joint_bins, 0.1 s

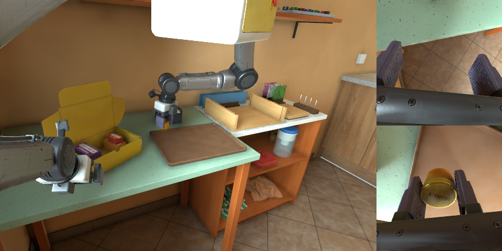R joints -2 36 -43 117 19 -85 55, 288 -201 89, 10 -1 -99, -9 -100 0, 42. L joints -24 63 -37 122 27 -22 0, 227 257 122, 38 -52 -76, -80 -60 0, 94. Torso joints 534. Base. Camera -209 522 485, 42 -80 -42, -87 -49 6

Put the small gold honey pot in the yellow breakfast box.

137 114 123 122 124 119 129 93 128 128 128 128 128 128 128 255 128 128 128 128
